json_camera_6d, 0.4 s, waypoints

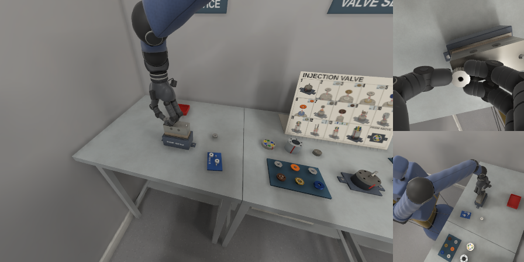R -130 -44 609, 0 76 65, 82 37 -44, 14, tips 0 -19 158, 15 16 159, -15 18 159. Base. Head 3 40. Camera 479, 0 -76 -65
{"arm": {"position": [-0.130, -0.044, 0.609], "rotation": [0.576, -0.527, 0.625, 0.818, 0.374, -0.437], "gripper": 0.014, "thumb": [0.000, -0.019, 0.158], "index": [0.015, 0.016, 0.159], "middle": [-0.015, 0.018, 0.159]}, "base": [0.000, 0.000, 0.000], "head": [0.053, 0.701]}

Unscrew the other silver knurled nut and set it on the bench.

{"arm": {"position": [-0.130, -0.042, 0.607], "rotation": [-0.249, -0.627, 0.738, 0.969, -0.163, 0.188], "gripper": 0.000, "thumb": [0.000, -0.013, 0.155], "index": [0.015, 0.013, 0.158], "middle": [-0.015, 0.012, 0.157]}, "base": [0.000, 0.000, 0.001], "head": [0.055, 0.701]}
